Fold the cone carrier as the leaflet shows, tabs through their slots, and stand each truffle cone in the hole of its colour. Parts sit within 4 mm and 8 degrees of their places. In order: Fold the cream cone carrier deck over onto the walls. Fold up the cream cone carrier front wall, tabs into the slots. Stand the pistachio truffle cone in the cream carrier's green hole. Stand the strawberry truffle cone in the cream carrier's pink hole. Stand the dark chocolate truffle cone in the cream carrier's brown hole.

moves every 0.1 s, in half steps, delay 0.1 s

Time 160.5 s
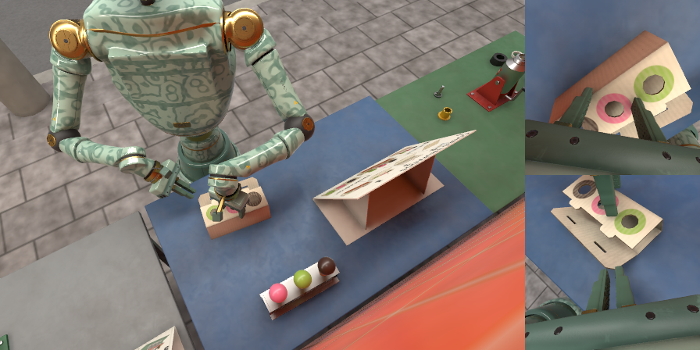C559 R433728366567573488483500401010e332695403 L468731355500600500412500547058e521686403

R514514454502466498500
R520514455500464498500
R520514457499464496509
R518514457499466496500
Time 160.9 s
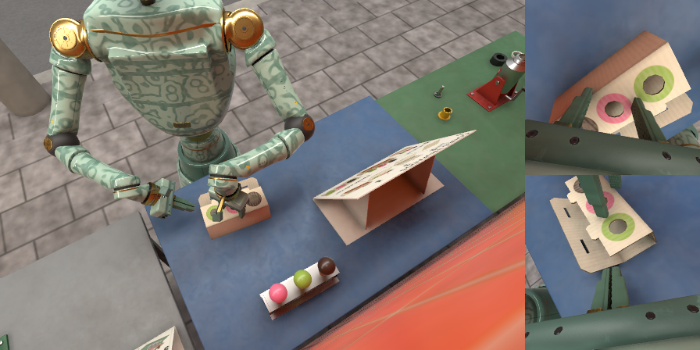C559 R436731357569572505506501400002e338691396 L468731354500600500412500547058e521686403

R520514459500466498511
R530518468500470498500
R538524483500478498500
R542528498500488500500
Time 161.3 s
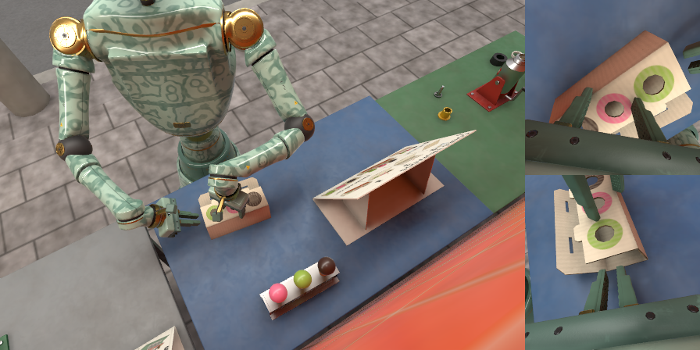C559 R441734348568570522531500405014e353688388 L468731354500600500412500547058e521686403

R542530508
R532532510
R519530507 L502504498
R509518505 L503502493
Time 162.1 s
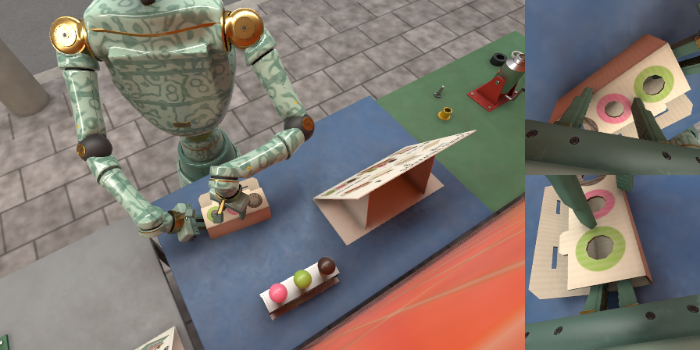C559 R451742350568569526536500407014e367688388 L469730352500600500412499547059e520685401

L507508481
L507512481
L508516483
hold
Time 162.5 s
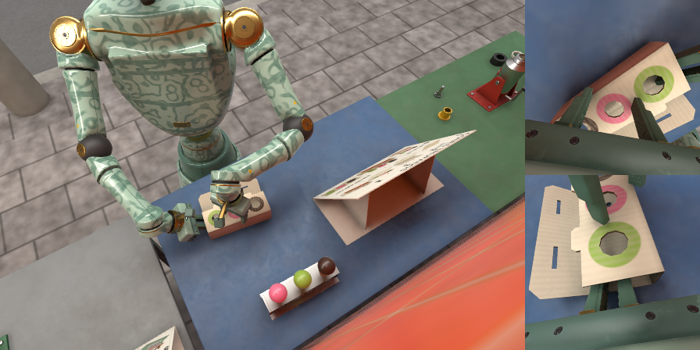C559 R451742350568569526536500407014e367688388 L470730349500600500412500547059e520685400

hold
hold
R490500497
R481486493
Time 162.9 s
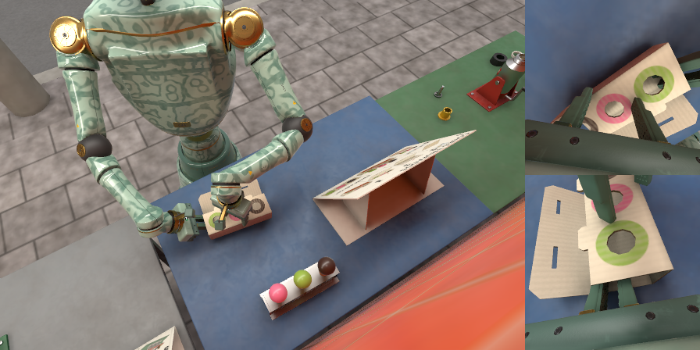C559 R451742350568569526536500407014e367689388 L471730348500600499412501547059e519685400

R466468487
R450460489500504500496
R447474512500516502500
R457492536501528504500
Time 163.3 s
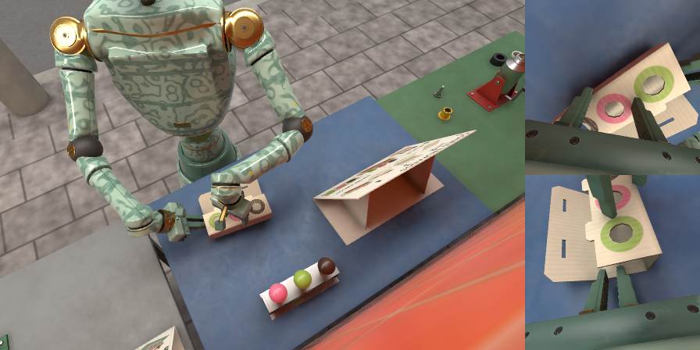C559 R443736348567570525534500406010e358688387 L471730347501600499412501547059e519685400

R467504553501532504500
R476508558500534502496
R478512558500534502500
R480512557500534502495
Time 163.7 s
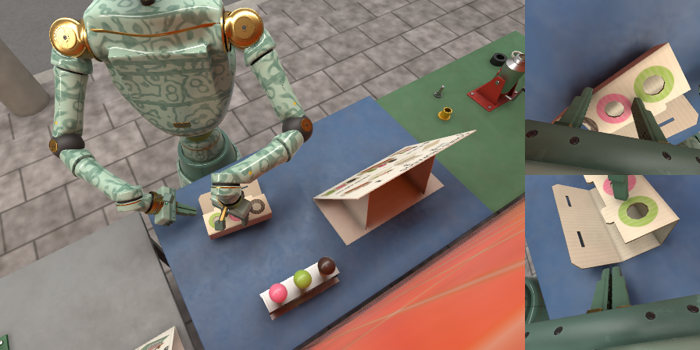C559 R435736359569572506508500400002e336694399 L471730347501600499412501547059e519685400

R492510558500532502500
R508508557500528502500
R532506544500518502500
R548500528
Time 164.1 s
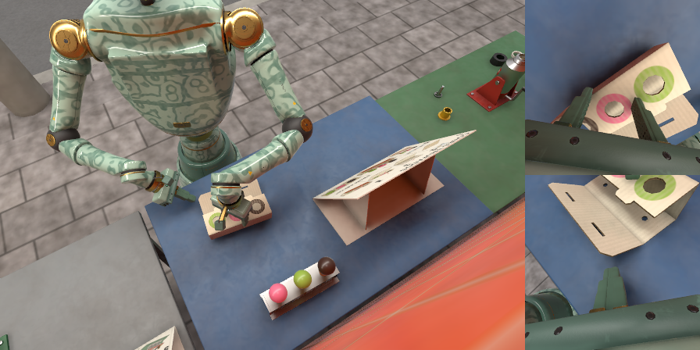C559 R434738372568573490486500401000e333700408 L471730347501600499412501547059e519685400

R537484505
R518470487
R511464478
R512468472
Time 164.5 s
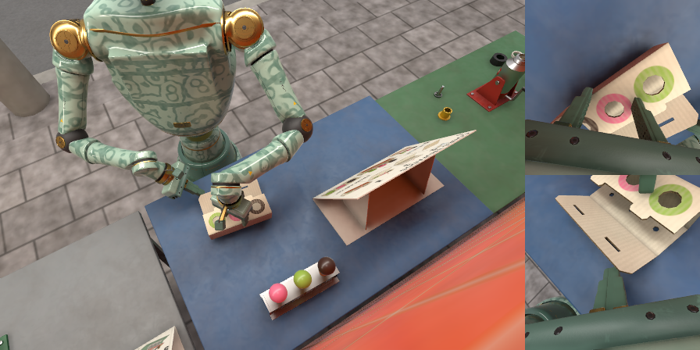C559 R441734372567573490485500401000e338699405 L471730347501600499412501547059e519685400

R513474466
R515480462
R516486459
R515492462
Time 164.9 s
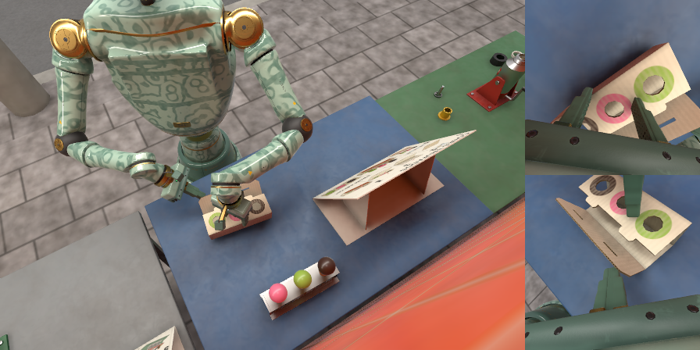C559 R444728365568573490485500401000e342696399 L471730348501600499412501547059e519685400

R509496475
hold
R501502496
hold
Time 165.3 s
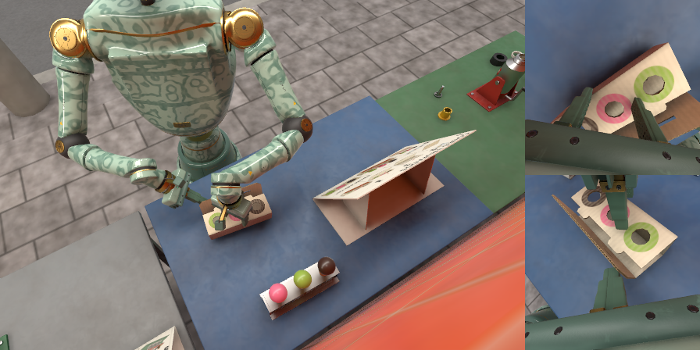C559 R445727361568573490485500401000e343695397 L471730348501600499412501547059e519685400

hold
R503506493 L498514502509500505500
R503508490 L498514502513500506500
R505510489
R503512490 L498514502
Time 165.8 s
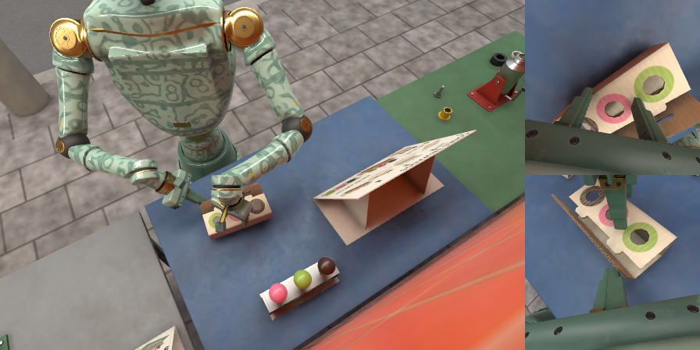C559 R446728361568573490485500401000e344695397 L471730347499600503412498547059e519684399

R503510493
hold
hold
R501504494
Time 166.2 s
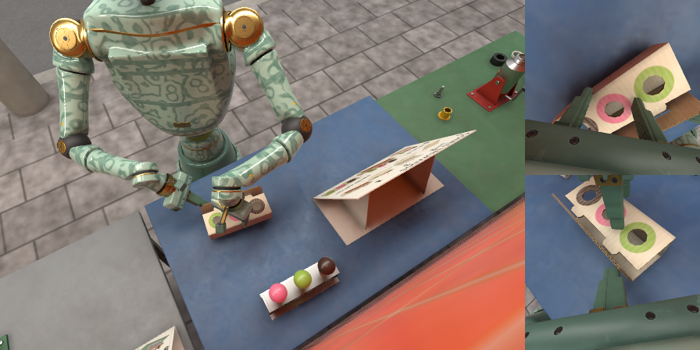C559 R446729360568573490485500401000e345695397 L471730347499600504412498547059e519684399

R505504489
R504502487 L499516504
R505502489
R503504490 L497516508
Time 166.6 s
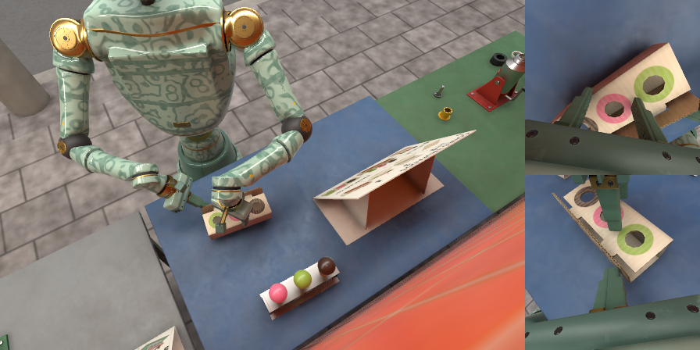C559 R447729358568573490485500401000e346695396 L471730348499600503412498547059e519684399

R503504492 L495516511
hold
R500502498
R496502513
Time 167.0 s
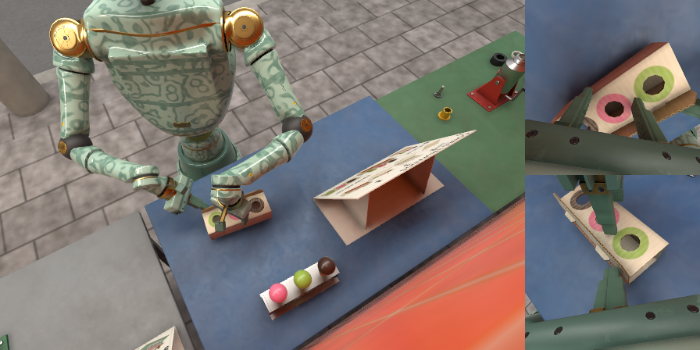C559 R447729357568573490485501401000e346695396 L471730348500600503412498547059e519684399

R489502526
R491502521
hold
hold
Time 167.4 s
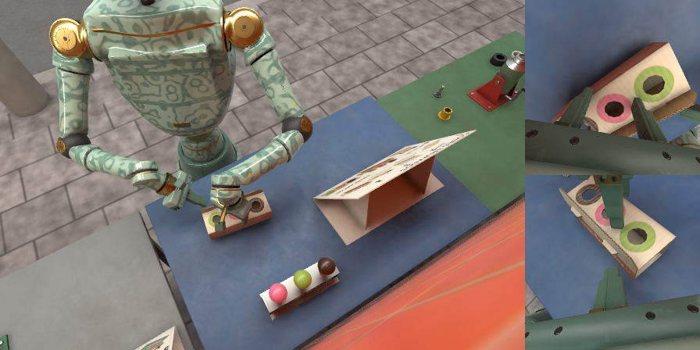C559 R445729361568573490485500401000e344696398 L471730349500600503412498547059e519684399

hold
R474500488 L499490504
R446498477500500500514 L499464504e509484493
R434486473 L498434500499498504500e514468486
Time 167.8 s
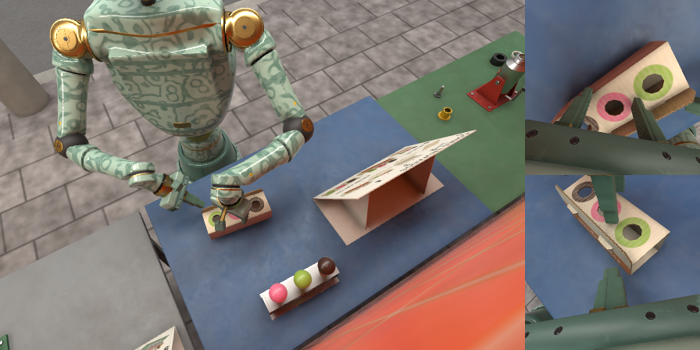C559 R440729358567573490485500401008e339694398 L471726349499600504412497547059e520682398

R430476474500500500530 L502418498494496503504e520456483
R432466475 L514416486490492503500e524454486
R436460477500500500516 L532424469486488504500e527462494
R444462478 L552452450482486504500
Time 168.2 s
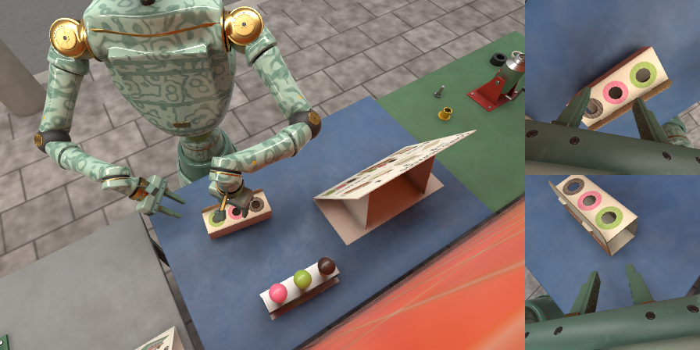C559 R427723353567573489485500401052e330690398 L472711347496600498410498543063e524675396

R455468482 L568478436482486504500
R476482489 L577494431482488504500
R493494497 L579500428482488504500
L579500430482488503500
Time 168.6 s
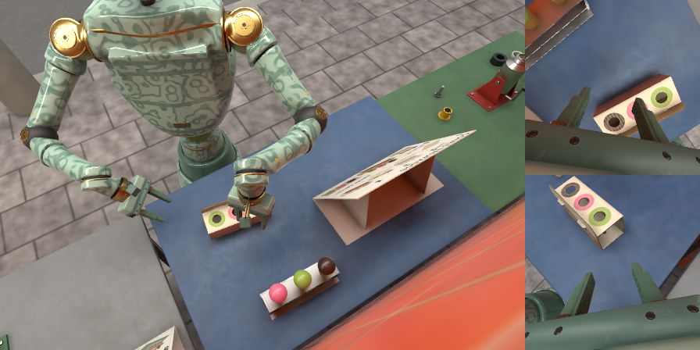C559 R419718350567573489485500401055e323685398 L489706330493598483406499533063e528674398

L579500430482486503500
L577498429482486503500
L577500429482488503500
L577498431480488503500
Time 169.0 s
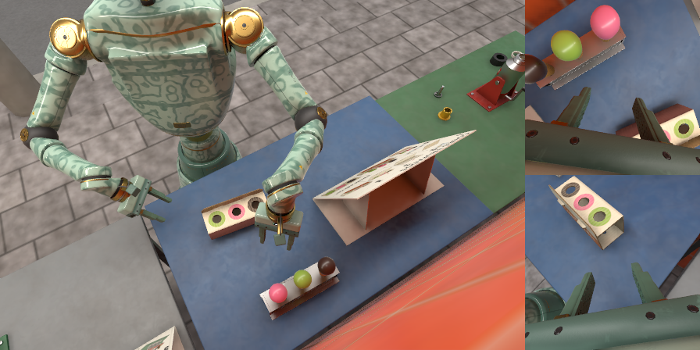C559 R419718350567573489485500401055e323685398 L504706317493596473403500525063e528674398

L573498433482488503500
L563498443484490502500
L548498457486492502500
L529500476
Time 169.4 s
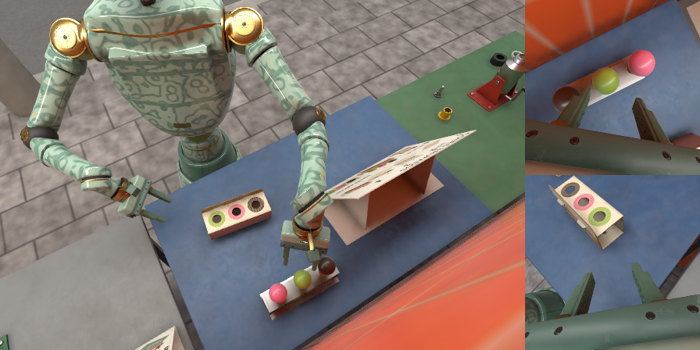C559 R419718350567573489485500401055e323685398 L520706302492592461401499517063e526671395

L509500493496498499500
hold
hold
L495522495
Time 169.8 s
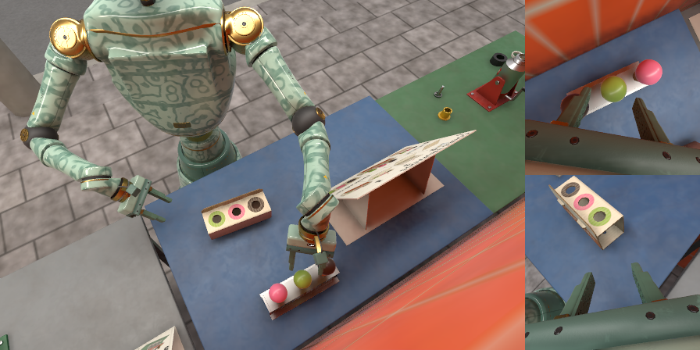C559 R419718350567573489485500401055e323685398 L521706301493591459401500516063e526671394

L492544489
L492550485
L496546482
L496536484
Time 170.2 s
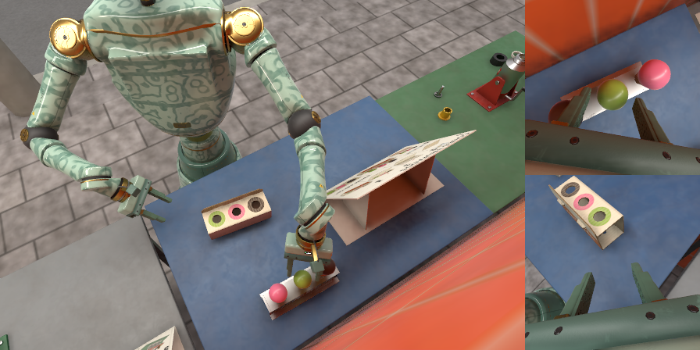C559 R419718350567573489485500401055e323685398 L519716298493591459401500516063e521673392

L498524488
L499512494
hold
L500500502
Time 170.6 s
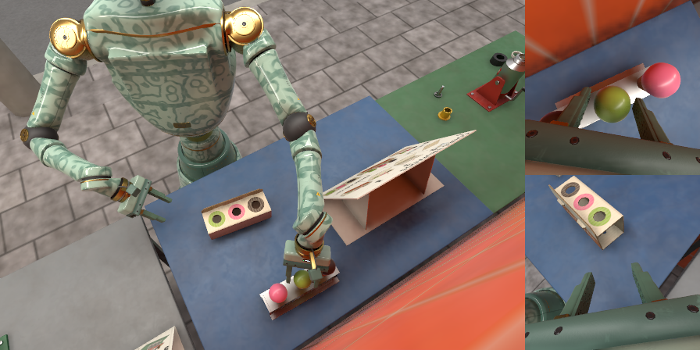C559 R419718350567573489485500401055e323685398 L519719296493591459401500516063e519672391

L500500502500500500488
hold
hold
hold
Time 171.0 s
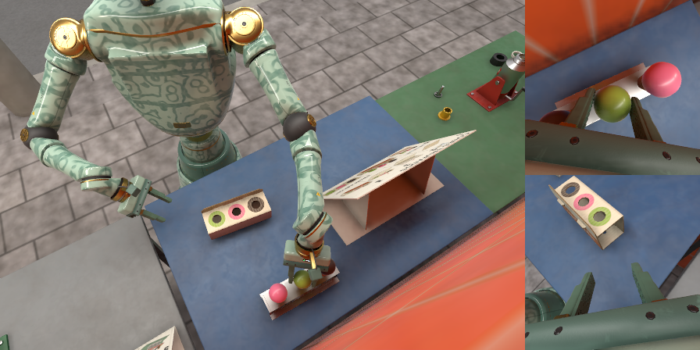C559 R419718350567573489485500401055e323685398 L519720297493591459401500516051e519673391

L500498500500500500496
hold
hold
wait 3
L498496502
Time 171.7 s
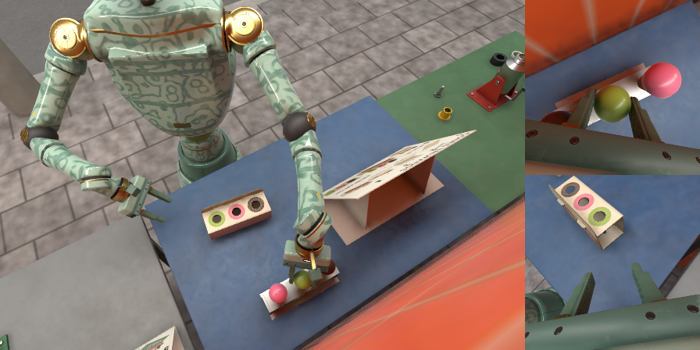C559 R419718350567573489485500401055e323685398 L519720296493591459401500516047e519672391

hold
hold
hold
L500490500
L500476500
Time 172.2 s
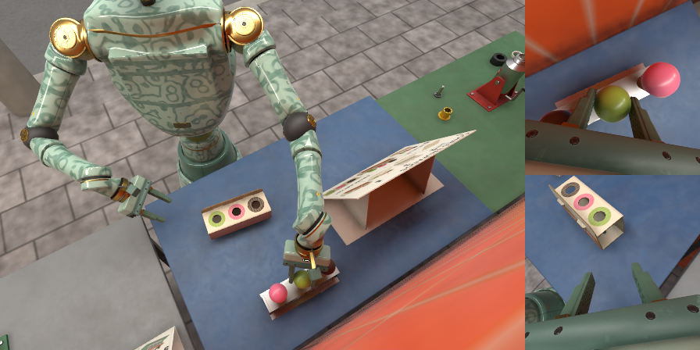C559 R419718350567573489485500401055e323685398 L519719297493591459401500516047e519673391

L500456502
L500438502
L497422505
L487416510
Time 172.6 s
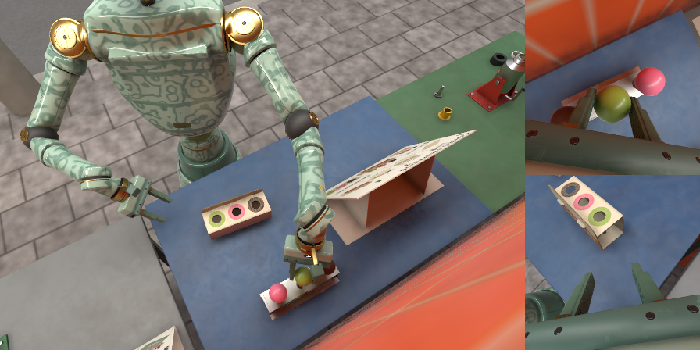C559 R419718350567573490485500401055e323685398 L519706297493591459401500516047e521669391

L460436530
L433464552
L418488566
L413498569
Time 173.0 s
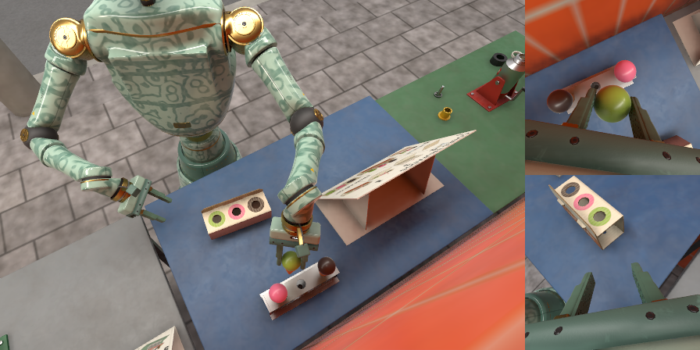C559 R419718350567573490485500401055e323685398 L509697304494591458401500516047e524670393

L409502569
L407504570
L407504570e494524513
L407504570
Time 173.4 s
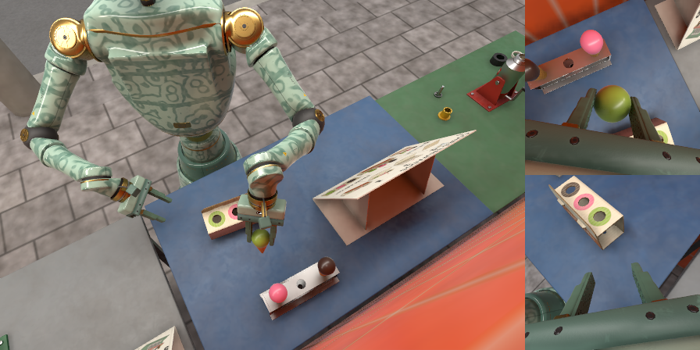C559 R419718350567573490485500401055e323685398 L487697321494591458401500516047e526677399

L409504571
L409504569
L409504569
L412506567e472510486
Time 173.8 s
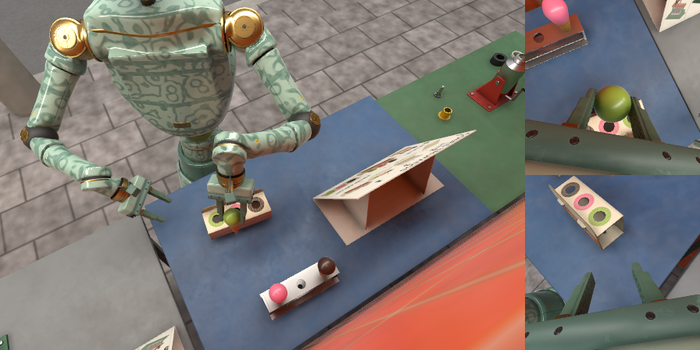C559 R419718350567573490485500401055e323685398 L470698334494591459401500516047e524679399

L425512557
L442518545
L469512525
L489504510500500500500
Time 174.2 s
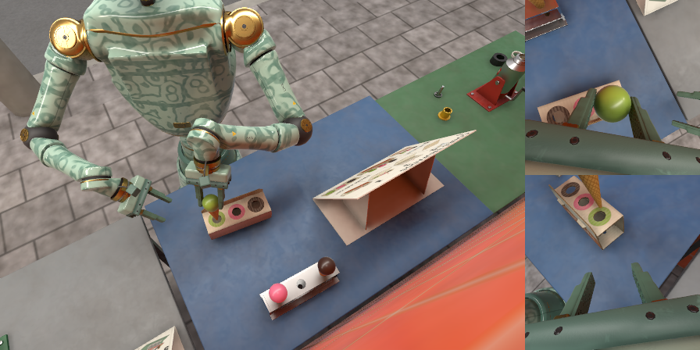C559 R419718350567573490485500401055e323685398 L456701345494591459401500516047e518681396

hold
hold
L502516502506500501500
L504536501510500503500
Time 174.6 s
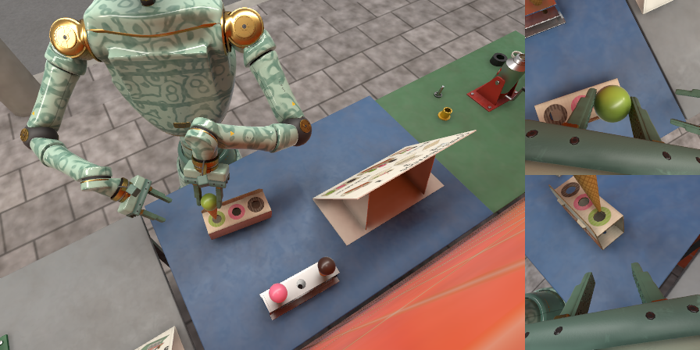C559 R419718350567573489485500401055e323685398 L455701346494591459401500516047e518682396

L504548501
L500552500
L500548500500500500500e491534525
L500538502
